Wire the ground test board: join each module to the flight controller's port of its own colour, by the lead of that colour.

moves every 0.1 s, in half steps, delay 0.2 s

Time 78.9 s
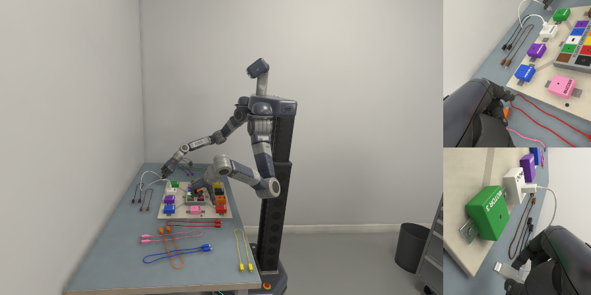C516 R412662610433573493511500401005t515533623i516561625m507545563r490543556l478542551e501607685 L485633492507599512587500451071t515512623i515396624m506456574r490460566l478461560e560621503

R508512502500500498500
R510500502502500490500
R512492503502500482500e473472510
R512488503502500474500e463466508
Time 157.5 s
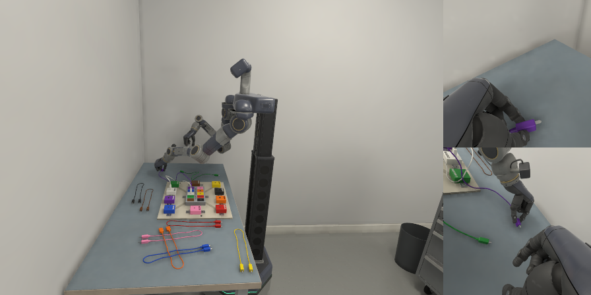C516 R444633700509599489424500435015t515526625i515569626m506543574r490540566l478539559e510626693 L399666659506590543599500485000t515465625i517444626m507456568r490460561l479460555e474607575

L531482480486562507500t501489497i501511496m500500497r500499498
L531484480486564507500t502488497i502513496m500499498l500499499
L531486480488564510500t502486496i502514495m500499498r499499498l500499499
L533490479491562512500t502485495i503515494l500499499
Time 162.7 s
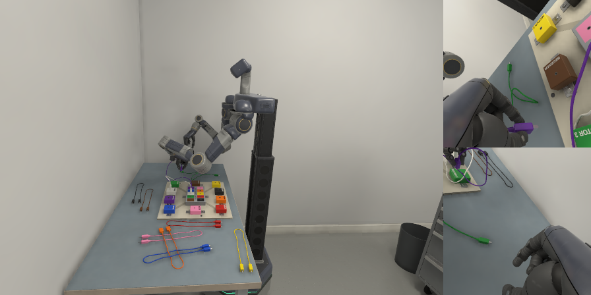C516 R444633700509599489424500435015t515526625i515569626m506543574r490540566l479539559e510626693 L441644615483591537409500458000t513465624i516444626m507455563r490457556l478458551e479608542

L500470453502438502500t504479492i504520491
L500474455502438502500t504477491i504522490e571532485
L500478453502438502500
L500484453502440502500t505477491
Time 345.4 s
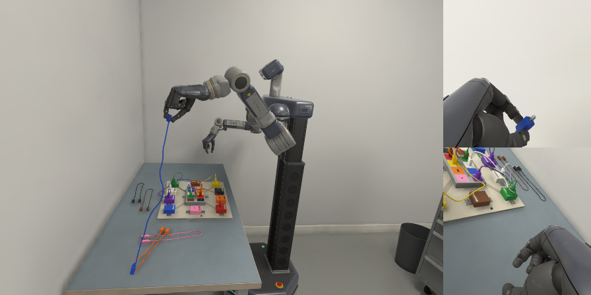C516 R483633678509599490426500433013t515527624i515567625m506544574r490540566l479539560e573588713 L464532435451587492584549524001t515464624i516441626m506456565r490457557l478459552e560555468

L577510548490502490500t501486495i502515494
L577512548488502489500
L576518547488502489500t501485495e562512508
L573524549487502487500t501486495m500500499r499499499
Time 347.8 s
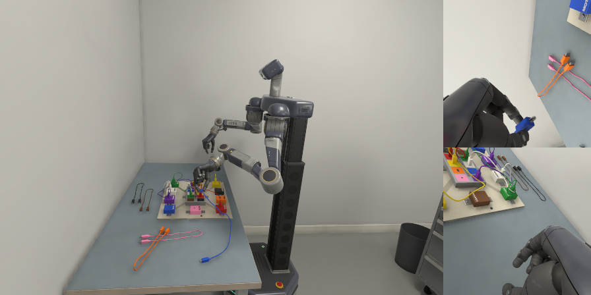C516 R483633678509599490426500433013t515527624i515567625m506544574r490540566l479539560e572589713 L482624498506560420600502509001t515464624i516442625m506455562r490457556l478459551e557605486

L486610528e485530540
L493592515
L499568506
L502536500
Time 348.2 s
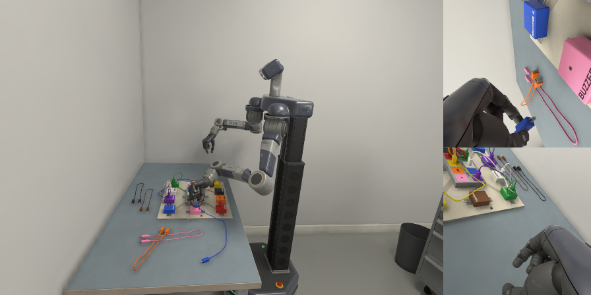C516 R483633678509599490426500433013t515527624i515567625m506544574r490540566l479539560e573588713 L476652508509553416599500511001t515464624i516442625m506455562r490457556l478459551e550613497

Lt502487496i502512496
Lt502489497i502510497
Lt502493498i501506498
Lm500500501r500501501l500500501
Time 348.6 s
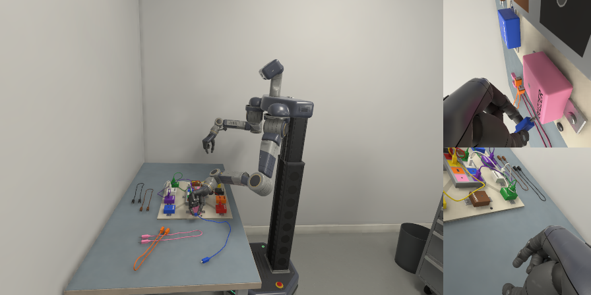C516 R483633678509599490426500433013t515527624i515567625m506544574r490540566l479539560e573589713 L476661508509553416599500511001t515464624i516442626m506455562r490457556l478459551e550615499

Lt501493498m500500502
L500498498l501500501
hold
hold
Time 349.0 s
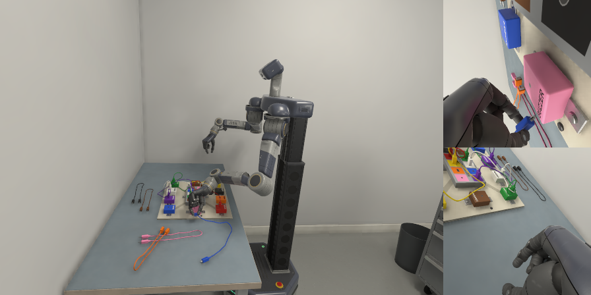C516 R483633678509599490426500433013t515527624i515567625m506544574r490540566l479539560e572589713 L476661508509553416599500511002t516464624i516441626m507455563r490458557l478459552e550615499

L502500498
hold
hold
hold
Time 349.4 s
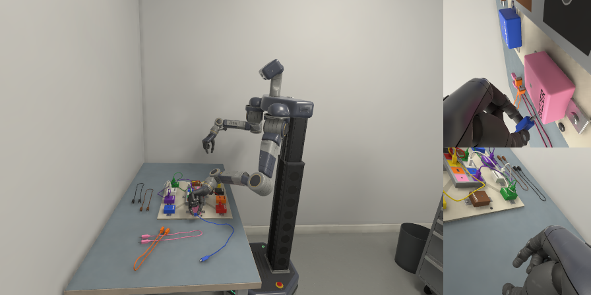C516 R483633678509599490426500433013t515527624i515567625m506544574r490540566l479539560e572589713 L476661508509553416599500511002t516464624i516441626m507455564r490458557l479459552e550615499

hold
L502510500
L503524503
L503528503502500500500
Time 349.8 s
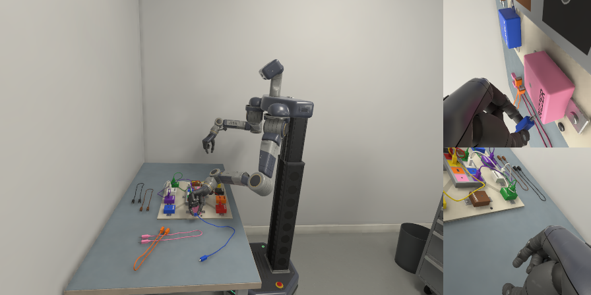C516 R483633678509599490426500433013t515527624i515567625m506544574r490540566l479539560e572589713 L476661508509553416599500511002t516464624i516441626m507455564r490458557l479459552e550615499

L502524502
L501512504508500502500
L503498507516500502500
L503490507530500503500
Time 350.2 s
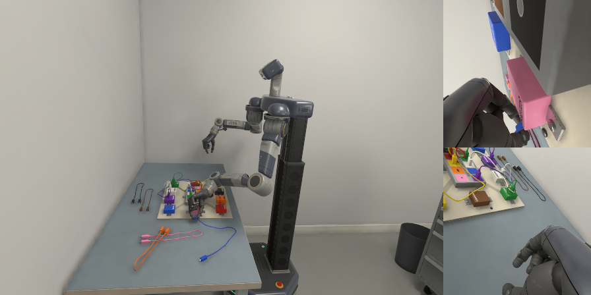C516 R483633678509599490426500433013t515527624i515567625m506544574r490540566l479539560e572589713 L476667509509554416599500511002t516464624i516441626m507455564r490458557l479459552e551616501

L501488506546500506500
L501486506554500506500e545488471
L501488506556500506500e547486472
L501492504546500506500
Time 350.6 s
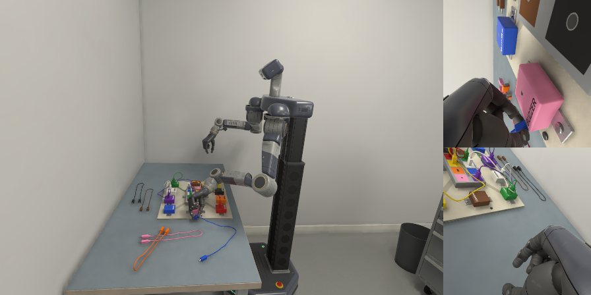C516 R483633678509599490426500433013t515527624i515567625m506544574r490540566l479539560e572589713 L476666511508572431599500511002t516464624i516440626m507455564r490458557l479459552e556616498

L501494504532500503500
L502496502518500502500
hold
L502500500
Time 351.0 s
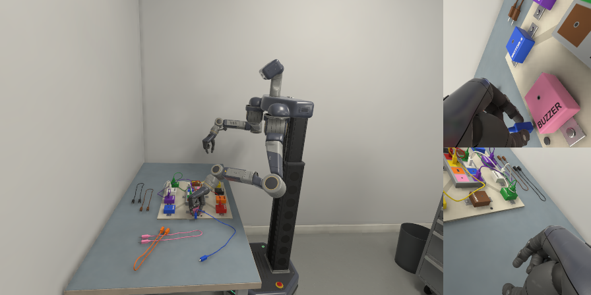C516 R483633678509599490426500433013t515527624i515567625m506544574r490540566l479539560e572589713 L476665514505591459599500511002t516464624i516440626m507455564r490458557l479459552e565614494

hold
hold
hold
hold
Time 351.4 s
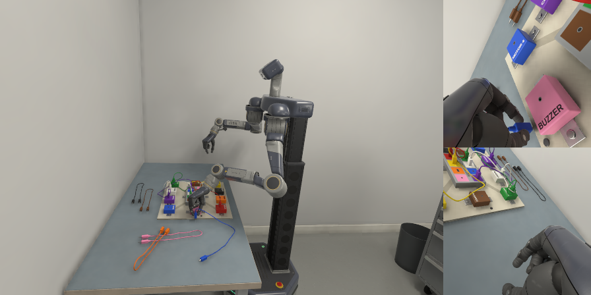C516 R483633678509599490426500433013t515527624i515567625m506544574r490540566l479539560e572588713 L476665514504592461599500511002t516464624i516440626m507455564r490458557l479459552e566613493

L498480498t500493498i501509498m500500501r500500501
L492460498498500500500t500492497
L467446509494500499500i502510497m500500499r500500499
L438440521492500498500r500499499l500500499e409486504
L413452534490500498500t500491498e380476514
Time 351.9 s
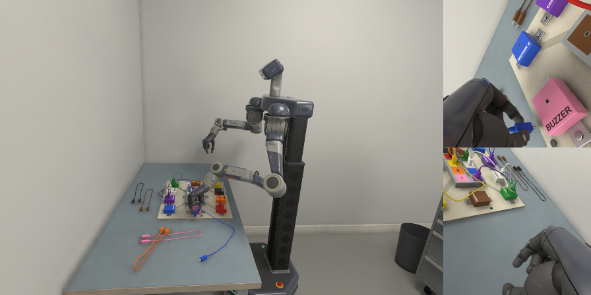C516 R483633678509599490426500433013t515527624i515567625m506544574r490540566l479539560e572588713 L475661514504592461599500511001t515464624i516441626m507455565r490458558l479459552e564613493

L399468541488500497500i501508497e370470531
L396484544486500497500t501489497i501509497r500500499e375466544
L403496542488500499500t501487496i501511496m500500499e392464554
L425508533492500500500t502486495i502513495
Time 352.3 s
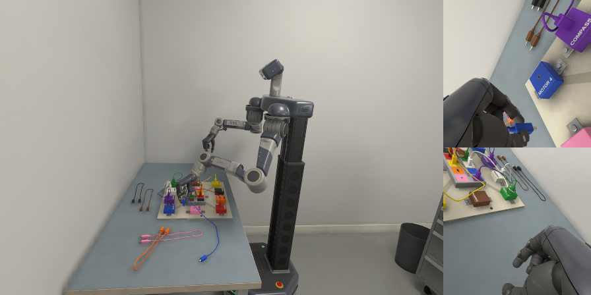C516 R483633678509599490426500433013t515527624i515567625m506544574r490540566l479539560e572589713 L456651520507589454599498511002t515465624i516442626m507455564r490457557l478459551e540608496

L452516520494502501500t502484495i502515495
L480512508t503483494i503516494
Lt502485495i502515495
Lt502487495i502513495
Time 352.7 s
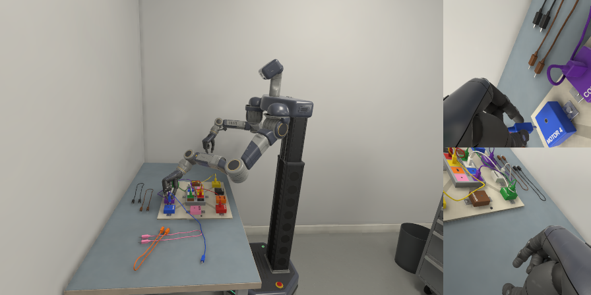C516 R483633678509599490426500433013t515527624i515567625m506544574r490540566l479539560e573588713 L439652527508585448599497512001t515464624i516441625m507455563r490457556l478459551e522602507

L502500498t501492497i501509497l500499500
hold
L502502498500500502500
L504516501498502508500i501508498
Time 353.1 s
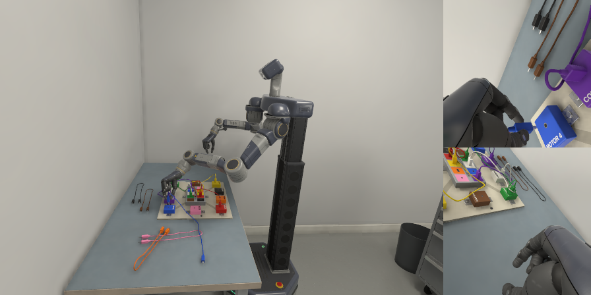C516 R483633678509599490426500433013t515527624i515567625m506544574r490540566l479539560e573588713 L439652528508585447599498511001t515464624i516441626m507455563r490457556l478459551e522602507

L506528501497504514500
L506524499
L503512497
L501506496
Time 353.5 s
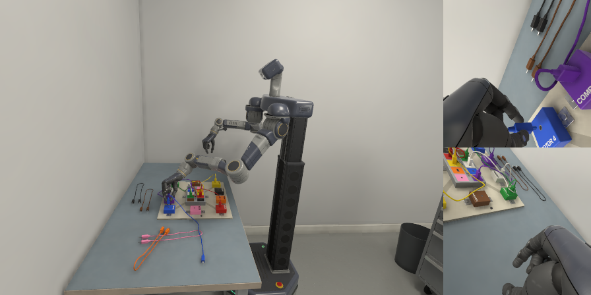C516 R483633678509599490426500433013t515527624i515567625m506544574r490540566l479539560e573588713 L439655528504584446599502510002t515464624i516441626m507455563r490457556l478458551e524604507

L501506496
L503508497
L505510497
Lt502490497i502511496
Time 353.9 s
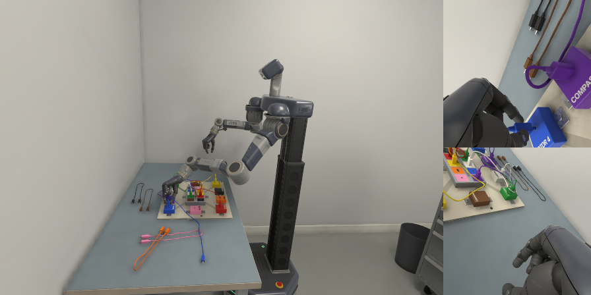C516 R483633678509599490426500433013t515527624i515567625m506544574r490540566l479539560e573588713 L439658528501584446599505509001t515464624i516441626m507455563r490457556l478458551e525605508

L505506497t502488496i502513495
Lt503486496i503515495
Lt503484495i503516494
L505506497t503481493i503519492
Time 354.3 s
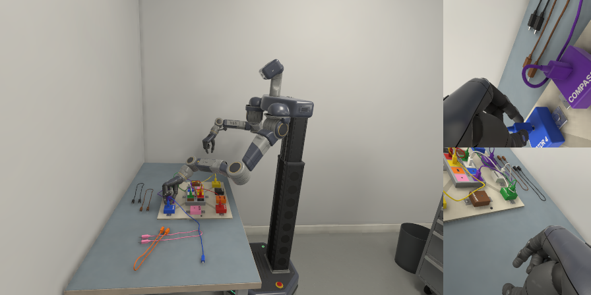C516 R483633678509599490426500433013t515527624i515567625m506544574r490540566l479539560e573588713 L439659528501584446599505509001t514464624i516441626m507455563r490457556l478458551e525606508

L507512497i503521492
L507516495t504481493
L507514495
hold
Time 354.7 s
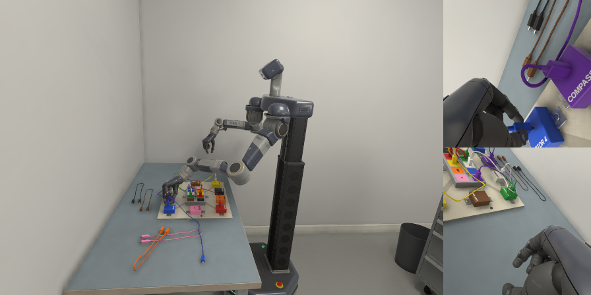C516 R483633678509599490426500433013t515527624i515567625m506544574r490540566l479539560e573588713 L439659528501584446599505509000t514463624i516441626m507455563r490457556l478458551e525606508

hold
L505508495
Lt504480492i504523490
Lt504478491i505524489
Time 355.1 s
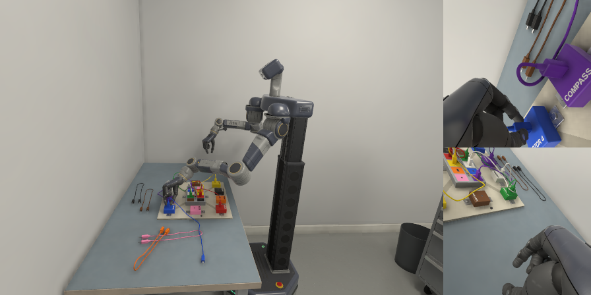C516 R483633678509599490426500433013t515527624i515567625m506544574r490540566l479539560e572588713 L439660527501584446599505509000t515463624i516441626m507455563r490457556l478458551e526606508

Li504525489
L507514497
L508516493
hold
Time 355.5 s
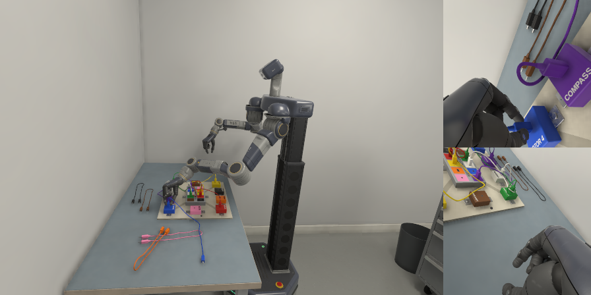C516 R483633678509599490426500433013t515527624i515567625m506544574r490540566l479539560e573588713 L439660527500584446599505509000t515463624i516441625m507455563r490457556l478458551e526606508

hold
hold
L503506495
L500498498
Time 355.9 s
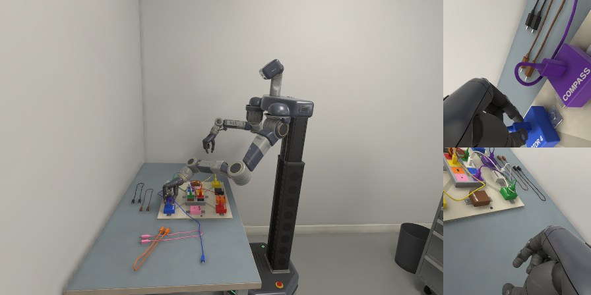C516 R484633678509599490426500433013t515527624i515567625m506544574r490540566l479539560e572588713 L439661528500584446599506509000t514463624i516441626m507455563r490457556l478458551e526607508

L500496498
L500496498
hold
Lt504479492i504521491
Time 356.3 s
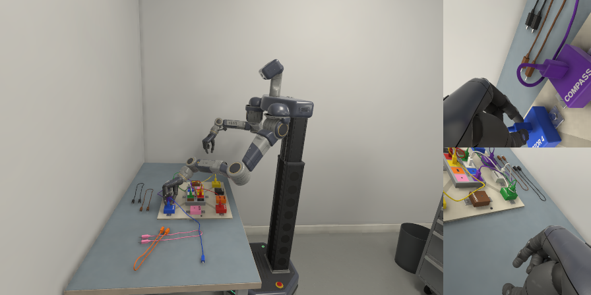C516 R483633678509599490426500433013t515527624i515567625m506544574r490540566l479539560e572588713 L439660528501584446599504509000t515463624i516442625m507455563r490457556l478458551e526606508

Lt504477491i504523490
hold
L502498498t503485494i502515494
Lt500495498i498506498
Lt499501500i497499500
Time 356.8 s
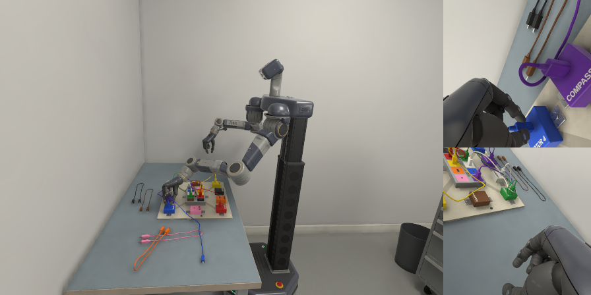C516 R483633678509599490426500433013t515527624i515567625m506544574r490540566l479539560e573588713 L439660527501584446599505510000t517463624i520442626m507455563r490457556l478458551e526606508

Lt499502500i498498500
Lt500503500i499497500
Lt500504500i499496500
Lt500505500i499495499m500501505r500502503l501502502
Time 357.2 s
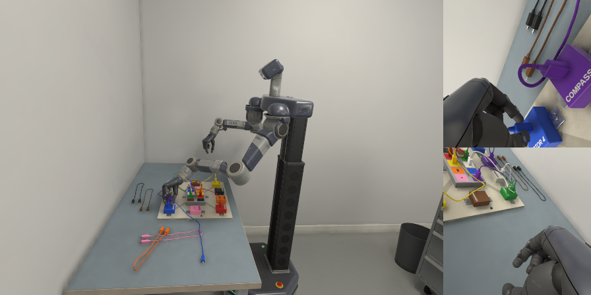C516 R483633678509599490426500433013t515527624i515567625m506544574r490540566l479539560e573588713 L439660527501584446599504509003t515466624i516440626m507455563r490457556l478458551e526606508

Lm500501504r500502506l500501503
Li500498500m500501508r500500505l500501504
Lr500500503l500501503
L502496500r500500502l501502504e495494497
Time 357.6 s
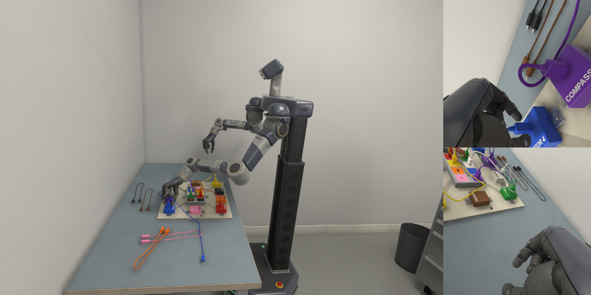C516 R483633678509599490426500433013t515527624i515567625m506544574r490540566l479539560e573588713 L439660527501584446599504509011t515471624i515434625m507456567r490459560l478459553e526606508

L503486507i500501500m500500502r500500502
L503474513m500500502r500500502l501501503
L508460520m499500502r500500502
L511450523504500501500m499500502l500500502
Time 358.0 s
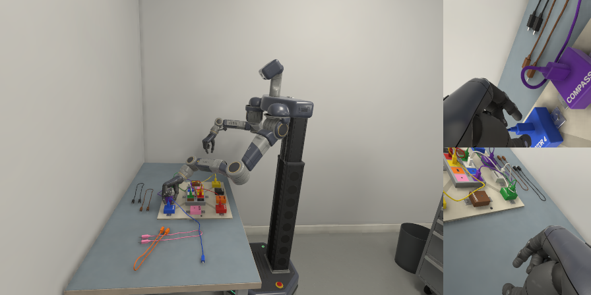C516 R483633678509599490426500433013t515527624i515567625m506544574r490540566l479539560e573589713 L439659528501584446599504509011t515471624i515434626m507457571r490459563l478461557e525605508

L510448512520500500500r500501501
L505448495537500500500m500499501r500501501e520494467
L503442488549500501500e529494459
L501434486557500500500r500500501e533496464
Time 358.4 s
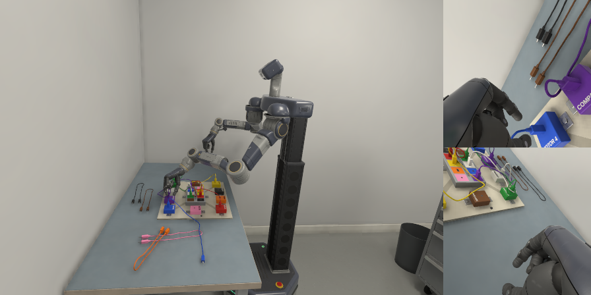C516 R483633678509599490426500433013t515527624i515567625m506544574r490540566l479539560e573588713 L440648533501589455599504510011t515471624i515434626m506457574r490459565l478461560e525604506

L503438488553502502500e529500472
L502450492543502501500
L501472496524500501500
L500492498508500500500
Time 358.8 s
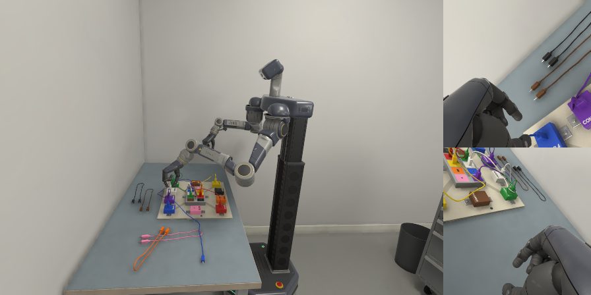C516 R483633678509599490426500433013t515527624i515567625m506544574r490540566l479539560e573589713 L440635532500600493600501510011t515471624i515434626m506456574r490460566l478461560e531604498

hold
L502500498
hold
hold
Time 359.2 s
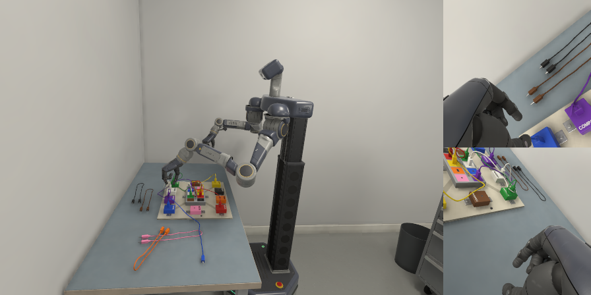C516 R483633678509599490426500433013t515527624i515567625m506544574r490540566l479539560e573589713 L440633532500600500600500509011t515471624i515434626m506456574r490460566l478461560e533604497

L504500499
L504502499
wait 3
B504498500
B514491499
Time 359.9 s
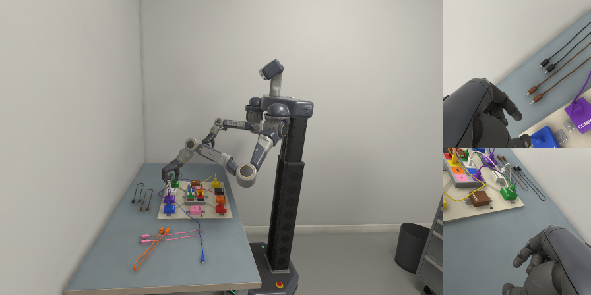C516 R483633678509599490426500433013t515527624i515567625m506544574r490540566l479539560e573589713 L441633532500600500600500509011t515471624i515434626m506456574r490460566l478461560e533604497

B527482497
B536476497
R490506508498500498500 B538476497
B531480497
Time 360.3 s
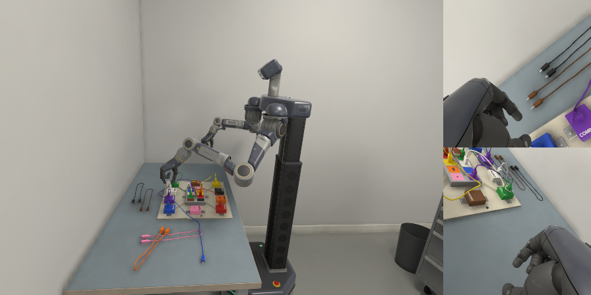C516 R479632680508599490425500434013t515527624i515567625m506544574r490540566l479539560e566589716 L435633534499600500600501509011t515471624i515434626m506456574r490460566l478461560e526604501

B517489498
hold
hold
hold
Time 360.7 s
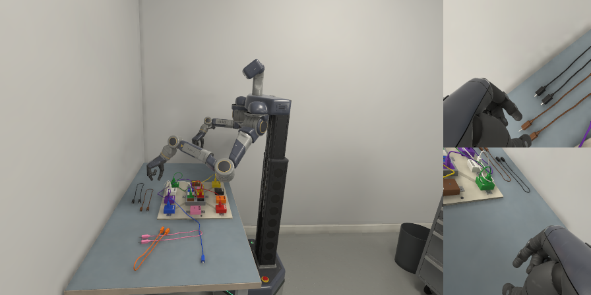C516 R462634690510599489425500434013t515527624i515567625m506544574r490540566l479539560e553588723 L417634545501600499600499508011t515471624i515434626m506456574r490460566l478461560e511604508

hold
R487508505
hold
hold
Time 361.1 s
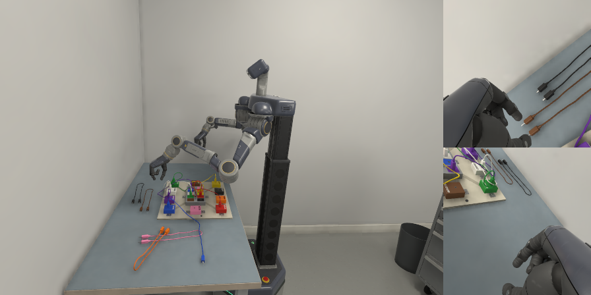C516 R466632688509599490425500434013t515527624i515567625m506544574r490540566l479539560e554588723 L421633543500600500600500508011t515471624i515434626m506456574r490460566l478461560e512604508

hold
hold
hold
B500502500
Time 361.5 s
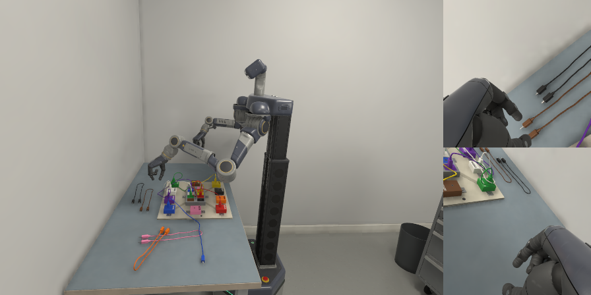C516 R464633689509599489425500434013t515527624i515567625m506544574r490540566l479539560e554588723 L419633544500600500600500508011t515471624i515434626m506456574r490460566l478461560e512604508

B499509500
B497518500
B494528499
B493537499
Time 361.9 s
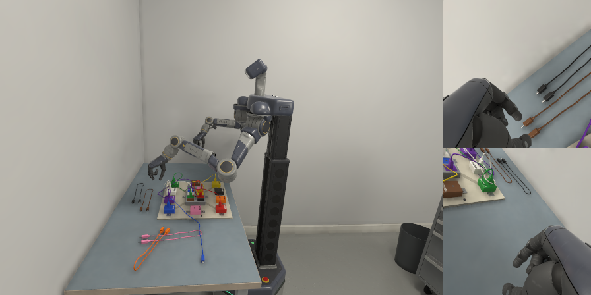C516 R464634688509599489425500434013t515527624i515567625m506544574r490540566l479539560e554588721 L420633543500600499600500508011t515471624i515434626m506456574r490460566l478461560e512604506

B491545500
B490551500
B489556499
B489560499
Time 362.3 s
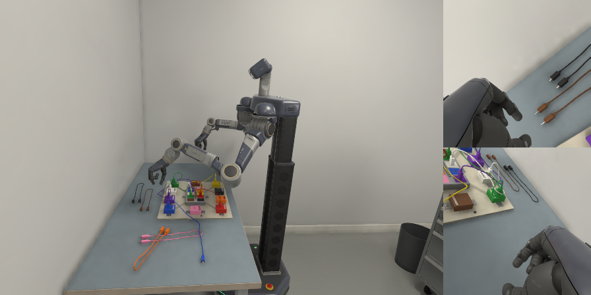C516 R469633675509599489425500434013t515527624i515567625m506544574r490540566l479539560e559588706 L424633530500600500600500508011t515471624i515434626m506456574r490460566l478461560e517604491

B488563499
B488565499
B488566500
B488565500
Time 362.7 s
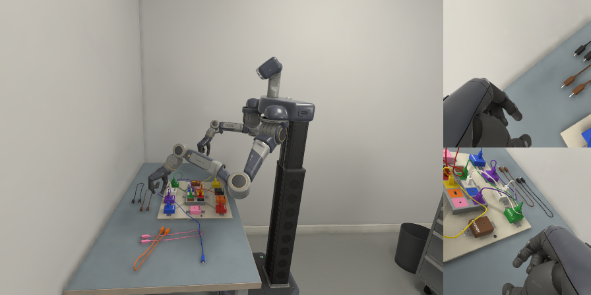C516 R477633647509599489424500434013t515527624i515567625m506544574r490540566l479539560e567588680 L432633502500600500600500508011t515471624i515434626m506456574r490460566l478461560e524604465

B488562499
B489557499
B490552500
B492546500
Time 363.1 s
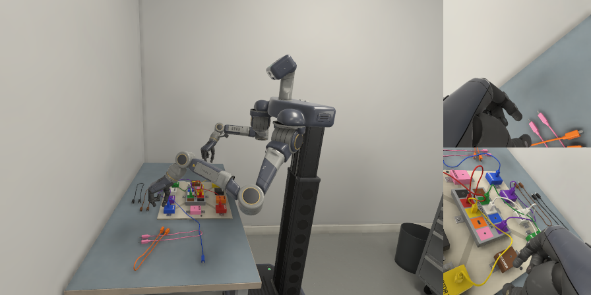C516 R486633618509599490424500435013t515527624i515567625m506544574r490540566l479539560e576589652 L441633473500600500600500508011t515471624i515434626m506456574r490460566l478461560e532604437

B493539499
B494530499
B496521500
B498512500
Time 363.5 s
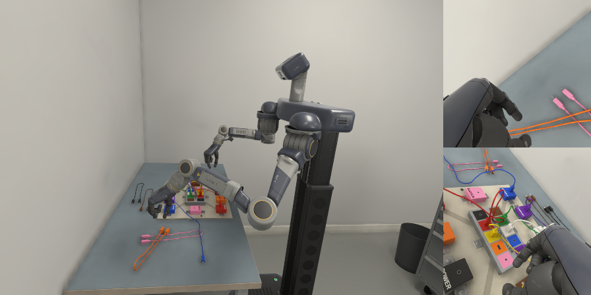C516 R492633598509599490424500435013t515527624i515567625m506544574r490540566l479539560e582588632 L447633453500600500600500508011t515471624i515434626m506456574r490460566l478461560e538604417

hold
hold
hold
hold
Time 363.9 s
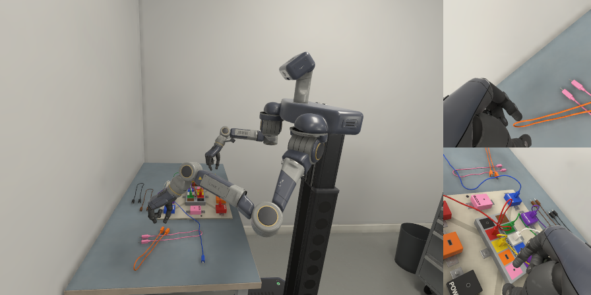C516 R494633592509599490424500435013t515527624i515567625m506544574r490540566l479539560e584588626 L448633447500600500600500507011t515471624i515434626m506456574r490460566l478461560e540604411

hold
hold
hold
hold
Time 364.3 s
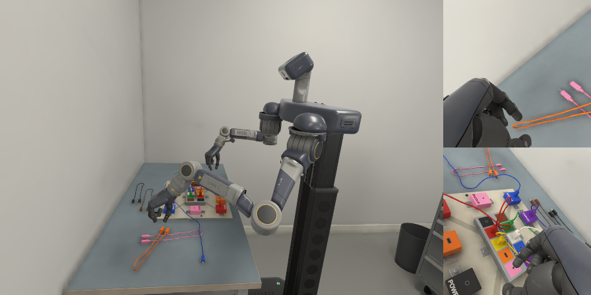C516 R494633593509599489424500435013t515527624i515567625m506544574r490540566l479539560e584588626 L448633448500600500600500507011t515471624i515434626m506456574r490460566l478461560e540604411

hold
R501494476500504500500t500502500i500499500 L521492488502506500500
R502490445498506500500t500509498i501492498m500500498r500500499l500500499 L545486473502510500500
R502494416498510500500t500504499i500497499m500500499r499500500l501500500 L569488458504516501500
